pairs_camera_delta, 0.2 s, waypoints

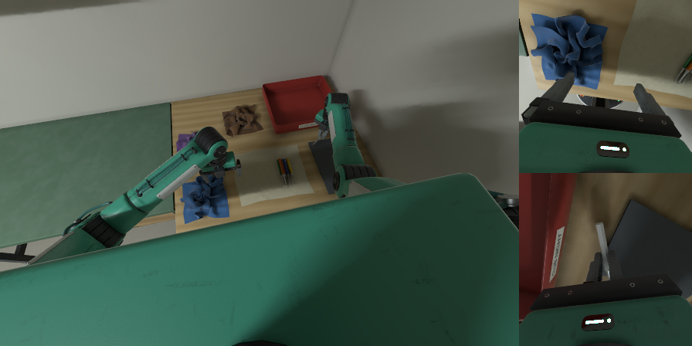R 302 -181 982, 0 46 89, 72 61 -32, 12. L -136 13 762, 0 47 88, 98 -19 10, 110. Base. Head -12 62. Camera 832, 0 -46 -89

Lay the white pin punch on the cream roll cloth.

R: position x=-12 y=+1 z=-20 rotation rx=+0.2 ry=-1.7 rz=-3.3 grip=-3 | L: position x=+0 y=+0 z=+0 | base forward=+0 left=+0 turn_left=+0.0
